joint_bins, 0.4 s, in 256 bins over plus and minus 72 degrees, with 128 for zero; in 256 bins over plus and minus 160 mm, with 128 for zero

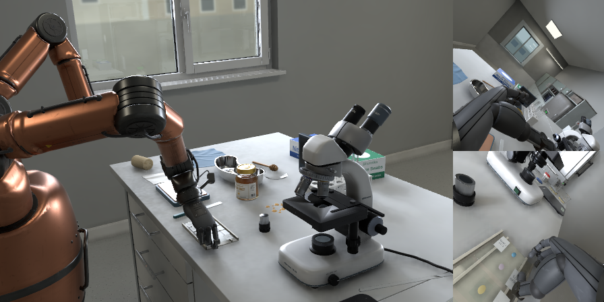R joints 29 63 33 108 -102 76 163, 470 -234 6, 9 9 -99, 4 -100 -9, 20, tips 13 16 91, 14 61 92, 5 36 57, -8 34 51. L joints 23 37 5 136 -53 -75 85, 469 101 262, 33 -94 11, -94 -32 9, 81, tips 13 10 103, 18 -89 104, 3 -89 105, -11 -90 102. Torso joints 233. Camera 61 -1190 573, 42 86 -30, 89 -46 -5

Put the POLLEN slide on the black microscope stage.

128 127 129 129 129 128 128 62 128 129 127 128 127 128 128 128 130 128 128 130 128 128 128 128 128 128 128 255 128 128 128 128 128 128 128 128 128 128 128 128 128
